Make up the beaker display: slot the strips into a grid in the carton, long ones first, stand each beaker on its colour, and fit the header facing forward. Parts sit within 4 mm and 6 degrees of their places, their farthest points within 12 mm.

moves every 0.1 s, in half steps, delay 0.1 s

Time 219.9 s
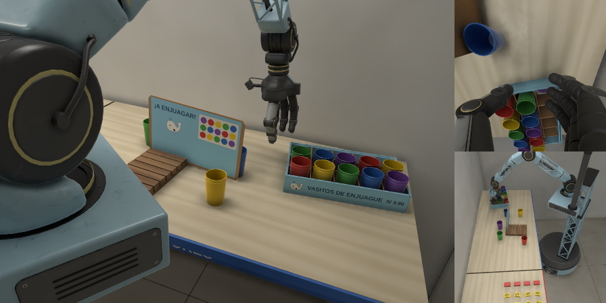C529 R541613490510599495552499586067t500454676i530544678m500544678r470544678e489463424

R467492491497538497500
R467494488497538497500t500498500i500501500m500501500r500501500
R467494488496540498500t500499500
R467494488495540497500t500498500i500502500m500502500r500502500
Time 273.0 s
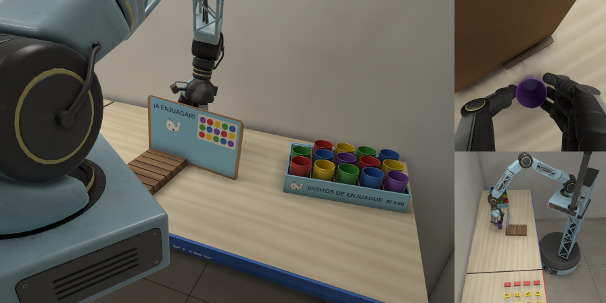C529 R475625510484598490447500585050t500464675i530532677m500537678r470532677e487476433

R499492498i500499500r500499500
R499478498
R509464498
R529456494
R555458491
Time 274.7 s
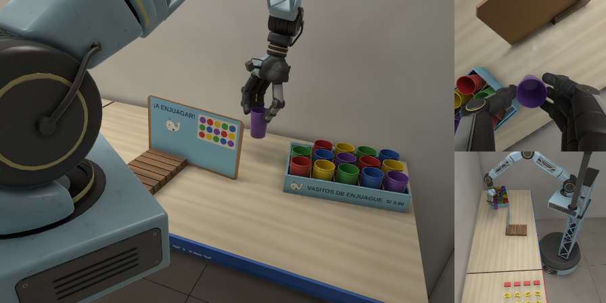C529 R533601500484598491448499585049t500465675i530531677m500537678r470531677e511470416

R607472482i500499500m500490498r500499500
R603476483500502500500
R597482483
R577496486
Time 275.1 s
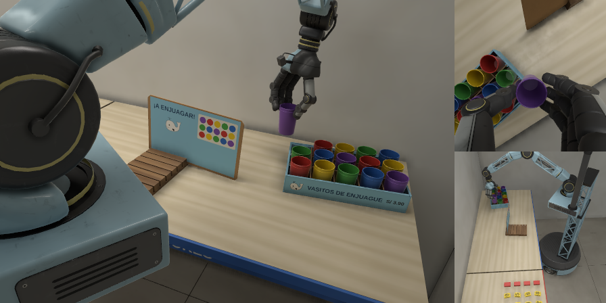C529 R554596497484598491449500586049t500465675i530531677m500537678r470530677e519474412

R548512492
R522518498
R507512499
hold
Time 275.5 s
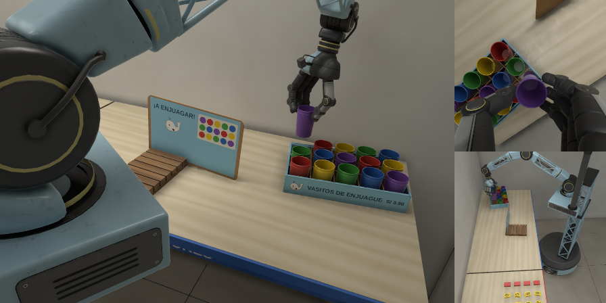C529 R565597495484598491450500586049t500464675i530530677m500537678r470530677e524479412

hold
hold
R500516500501500502500
R502534499503500503500
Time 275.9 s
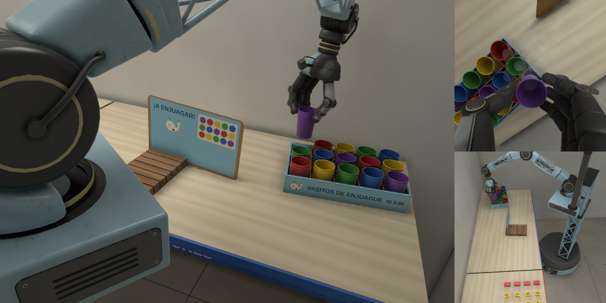C529 R566598495484598491450500586049t500464675i530530677m500537678r470530677e524480412

R502556499
R502568499
R499578498
R500576500
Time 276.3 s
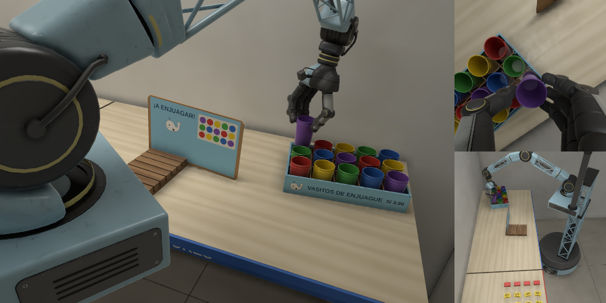C529 R566607495482598492450498586049t500464675i530530677m500537678r470530677e526485413

R500566500
R500552500
R500538500
R500526500
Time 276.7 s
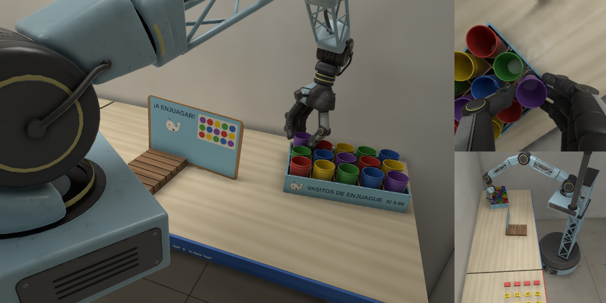C529 R566621495482598492450498586049t500464675i530530677m500537678r470530677e528493415

R500512500
hold
hold
hold
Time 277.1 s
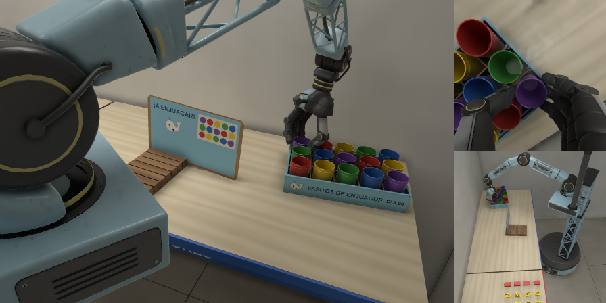C529 R566624495483598492449498586050t500464675i530530677m500537678r470530677e528495416

R500502500t500505499m500492498
R500504500t500502500m500497500
Rt500499500m500501500
Ri500501500r500501500
Rt500499500i500502500m500501500r500502500
Rt500499500m500501500r500503500
Rt500497500i500504500m500503500r500505501
Rt500494500i500508500m500505500r500511501
Rm500504500r500514502
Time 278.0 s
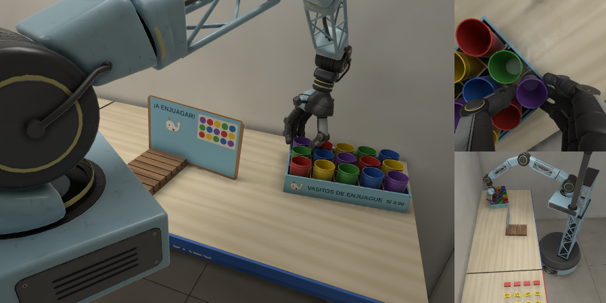C529 R566624495483598492450498586057t500461675i530535677m500542678r470532676e529495416

R500502500i500505501m500501500r500514502
Ri500503501m500499500r500510502
R500492500m500498500r500507501
R498476501r500499500
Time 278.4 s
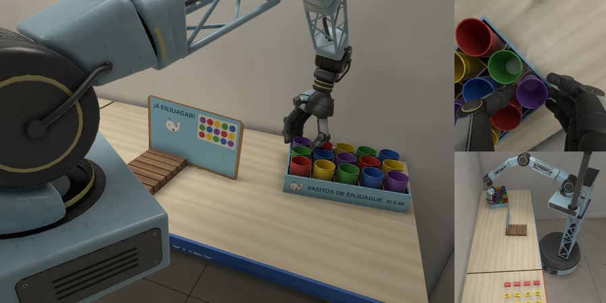C529 R566624495483598492450498586062t500457675i530541678m500542678r470547679e529495416

R495454504500502500500t500501501i500499500m500497500r500495500
R491434502502506499500
R479426499503514500500t500503501i500497500m500496500r500495500
R461426496504524499500t500501500i500499500m500499500r500499500
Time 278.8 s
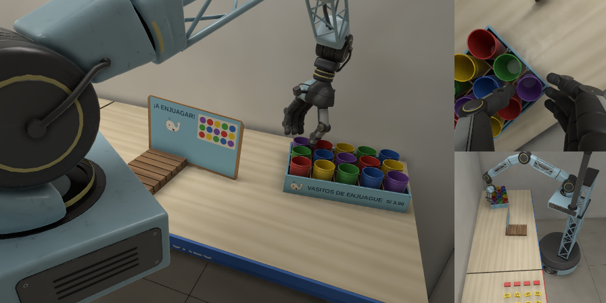C529 R564613496483598494453497588058t500458676i530540678m500540679r470542679e526486413

R439436495503528497500t500504499i500497499m500497499r500498499
R421446495503530497500t500502500i500498500r500498500
R407456493503530497500t500505500i500495500m500495500r500494500
R400462491505530496500t500505500r500495500
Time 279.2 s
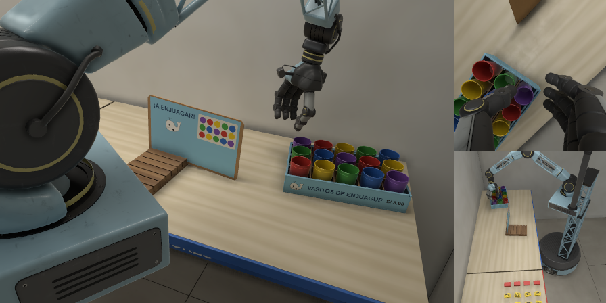C529 R549602495484599500473496596051t500462676i530536678m500536678r470539678e517469409

R395464488505528496500t500505500i500495500m500495500r500494500
R393466486503528497500t500505500i500495500m500495500r500494500
R395466482502530496500t500505500i500495500m500495500r500494500
R397466478502530496500t500505500i500495500m500495500r500494500
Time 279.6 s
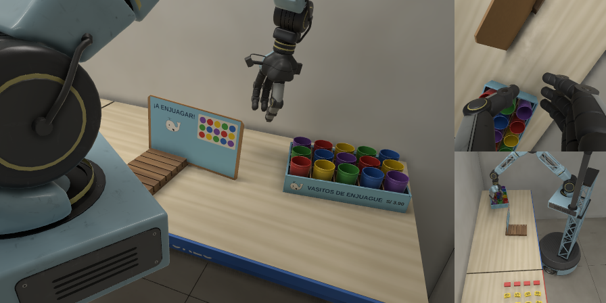C529 R529595492488599506493493599039t500468676i530530678m500530678r470531678e503453406

R394464475502530496500t500505500i500495500m500495500r500494500
R396466474502528496500t500501500i500499500m500499500r500499500
R394466478502528496500t500504499i500498499m500498499r500498499
R394466481500530497500t500503500i500498500m500497500r500497500e408450482
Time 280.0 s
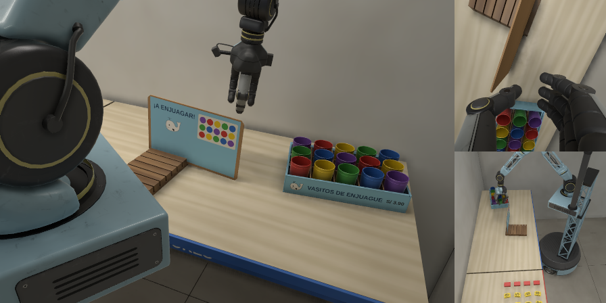C529 R508589487493599510513491599032t500471676i530527678m500527678r470527678e487440401

R394466484500530497500t500505500i500496500m500495500r500495500
R395468485501530494500r500495500
R403478486501528494500t500504500i500496500m500495500r500495500
R415490487499528496500t500504500i500496500m500496500r500495500
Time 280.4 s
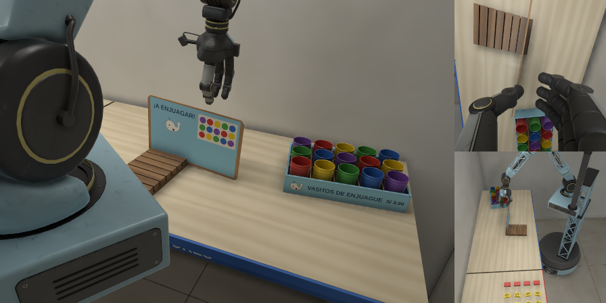C529 R487582484498599512533489594022t500476676i530523678m500522678r470521678e468431397

R441506491500522497500i500496500
R469520497500512497500i500499500m500499500r500499500
R492524499500504500500t500504498i500499499m500498499r500498499
Rt500499500i500501500m500501500r500499500
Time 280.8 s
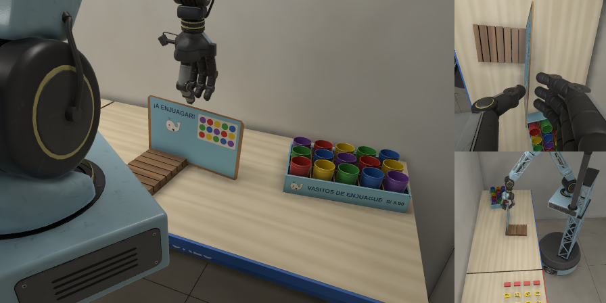C529 R479585483501599512542489590017t500479676i530520678m500519678r470518678e461430398

Rt500502500i500499500m500499500r500499500
R500498497500500500500t500504499i500498500m500498500r500498500
Rt500506498i500497499m500497499r500497499
R500502500t500499501i500500501m500500501r500501501
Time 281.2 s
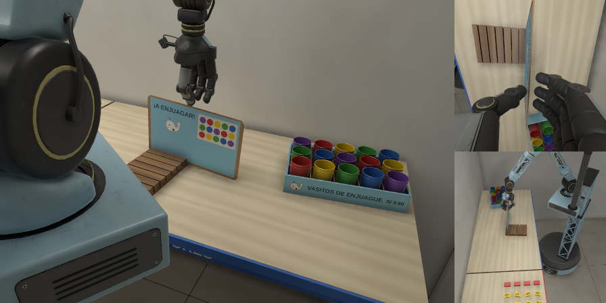C529 R479586483501599512543489590011t500483674i530518677m500517677r470516678e462431399

R498512501i500500501m500501501r500502501
R497524500
R497532500r500501500
R498532501
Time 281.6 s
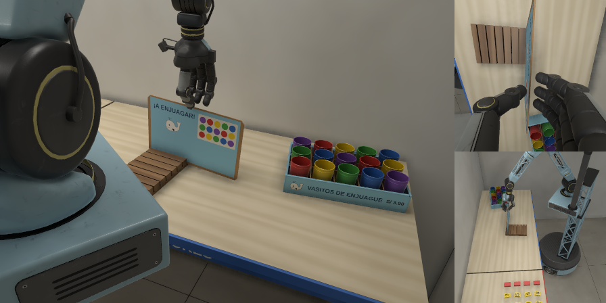C529 R478590483501599512543489590014t500480676i530518678m500518678r470518678e462433402

R500528500
R500528500
R500526500
R500524500
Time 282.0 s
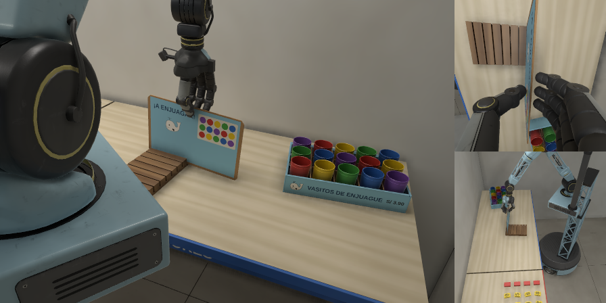C529 R478596483501599512543489590014t500480676i530518678m500518678r470518678e463436405

hold
R502506499
hold
Rt500503500i500496500m500496500r500496500
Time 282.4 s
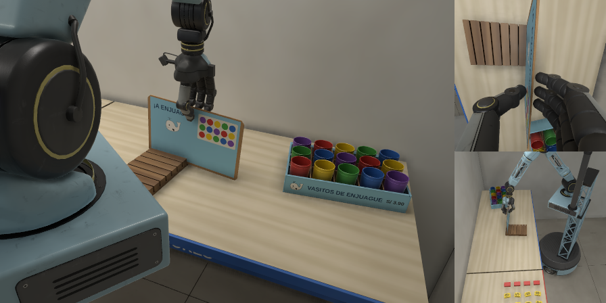C529 R479597483501599512543489590014t500480676i530518678m500518678r470518678e463437406

Rt500505500i500495500m500495500r500494500
Rt500505500i500495500m500494500
Rt500505500i500495500m500494500r500494500
Rt500505500i500495500m500494500r500494500
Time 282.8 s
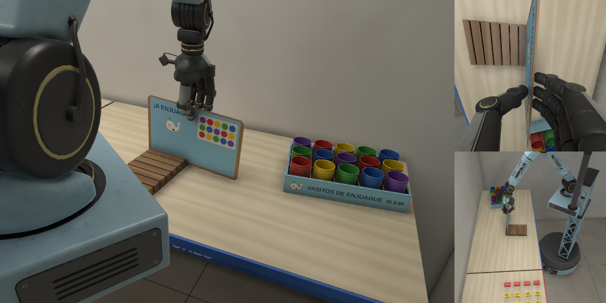C529 R479597483501599512543489590003t500485676i530513678m500512678r470512678e463437406

Rt500505500i500495500m500495500r500495500
Rt500502499i500499499m500498499r500498499
Rt500507496i500498498m500496497r500496497
Rt500512494i500495497m500494497r500494497
Rt500513494r500493497
Ri500494498m500493497
